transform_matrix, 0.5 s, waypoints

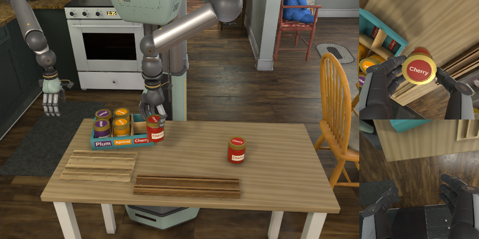R 443 -284 939, 1 0 -100, 97 25 1, 91, tips 0 -55 145, 23 54 146, 0 53 147, -23 54 147. L 449 195 981, -2 -3 -100, 47 88 -3, 64, tips 0 41 145, 23 -34 146, 0 -40 147, -23 -33 146. Base. Camera 1441 691 1703, -78 -31 -55, -36 93 -2
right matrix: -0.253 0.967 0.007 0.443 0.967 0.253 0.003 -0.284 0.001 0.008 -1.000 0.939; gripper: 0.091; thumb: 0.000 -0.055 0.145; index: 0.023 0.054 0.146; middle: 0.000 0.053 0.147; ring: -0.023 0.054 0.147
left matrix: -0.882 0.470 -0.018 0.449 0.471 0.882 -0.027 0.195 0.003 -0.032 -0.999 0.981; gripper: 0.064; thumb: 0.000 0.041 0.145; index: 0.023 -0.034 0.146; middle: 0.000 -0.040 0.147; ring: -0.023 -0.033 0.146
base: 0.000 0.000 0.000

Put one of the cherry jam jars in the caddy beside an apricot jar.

right matrix: -0.253 0.967 0.008 0.443 0.967 0.253 0.003 -0.286 0.001 0.008 -1.000 0.938; gripper: 0.092
left matrix: -0.805 0.592 -0.031 0.374 0.593 0.805 -0.022 0.090 0.012 -0.036 -0.999 0.980; gripper: 0.049; thumb: 0.000 0.005 0.133; index: 0.023 -0.013 0.141; middle: 0.000 -0.014 0.142; ring: -0.023 -0.014 0.141
